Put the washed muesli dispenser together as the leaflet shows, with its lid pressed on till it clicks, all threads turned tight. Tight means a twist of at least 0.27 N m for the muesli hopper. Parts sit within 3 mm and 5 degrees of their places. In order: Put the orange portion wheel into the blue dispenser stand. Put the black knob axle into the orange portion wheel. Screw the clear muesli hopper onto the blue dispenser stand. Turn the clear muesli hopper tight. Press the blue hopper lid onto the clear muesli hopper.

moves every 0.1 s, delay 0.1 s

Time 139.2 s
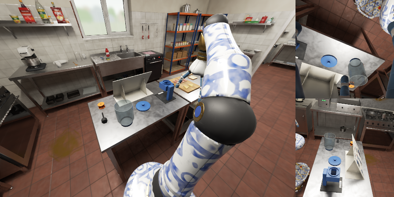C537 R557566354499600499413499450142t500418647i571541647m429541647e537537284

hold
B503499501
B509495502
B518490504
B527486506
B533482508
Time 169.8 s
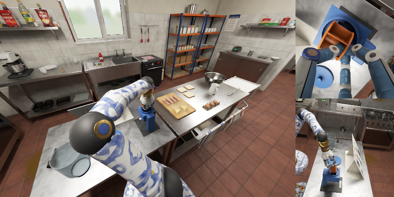C537 R500620383502593536550530419000t500491645i504505646m494505646e468552286

R501505499
R501504497
R501504497
R501503499
R500503501498500500500
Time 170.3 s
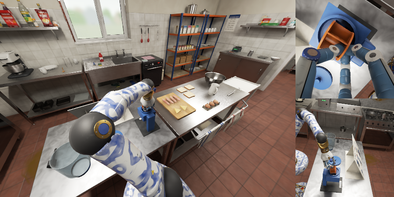C537 R501623382502593536550530419000t500491645i504505646m494505646e468552286

R498503503494500498500
R497502504492500495500
R497503505492500495500
R498503504492500496500
R499504503494500497500
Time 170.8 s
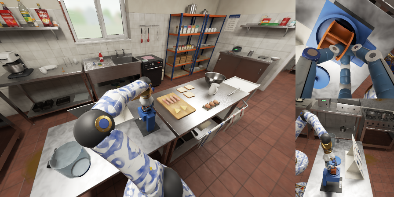C537 R500624383507596526551519416000t500491645i504505646m494505646e466555292

R500505502
R500505500
R501505500
R500505500
R500505500
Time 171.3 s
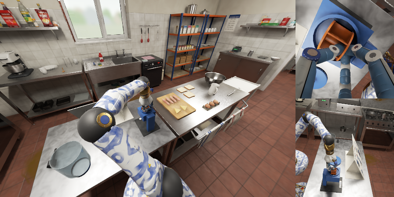C537 R500627384510597521551513415000t500491645i504505646m494505646e465558296

R500506500
R500506500
R500505500
R500500500
hold
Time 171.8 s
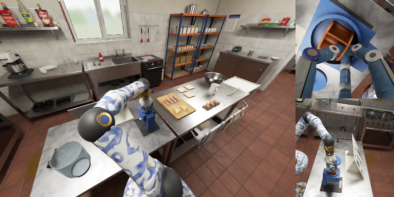C537 R500630384509597521551513415000t500491645i504505646m494505646e464558296

hold
hold
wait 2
R500497499
R500494499
R500491500
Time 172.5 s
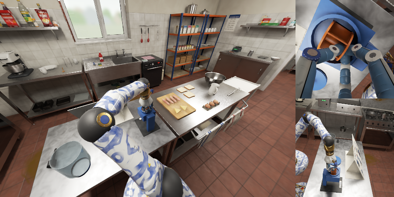C537 R500629384509597521551513415000t500491645i504505646m494505646e464558296

R500488500
R500487500
R500487500
R500487500
R501488499502500501500
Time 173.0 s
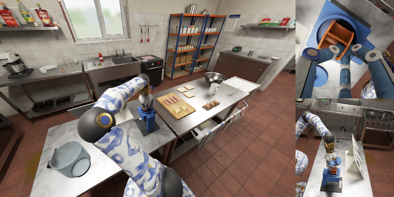C537 R500622384509597521551513415000t500491645i504505646m494505646e466557294

R502490498506500503500
R502493497509500505500
R501496496509500505500
R501497497508500504500
hold
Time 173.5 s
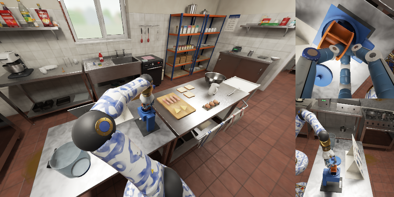C537 R500618383502594535550529418000t500491645i504505646m494505646e469552286

hold
hold
hold
R500500499
R500503500
R500505500
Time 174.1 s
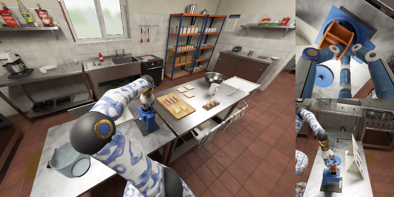C537 R500618383502594535550530418000t500491645i504505646m494505646e469552285

R501505500
R501505499
R500505499
R500505499
R502504498
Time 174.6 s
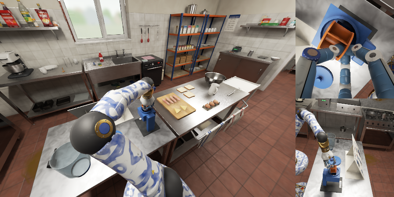C537 R500621382502594535550530418000t500491645i504505646m494505646e469552286

R502504497
R501504498
R499503500499500499500
R498502503495500497500
R498502505491500496500
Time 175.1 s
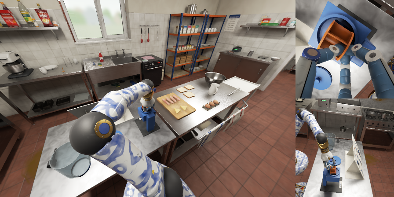C537 R501623382502594535550529418000t500491645i504505646m494505646e468552286

R498503505491500496500
R498504504492500496500
R498504503494500497500
R500505502
R500505501
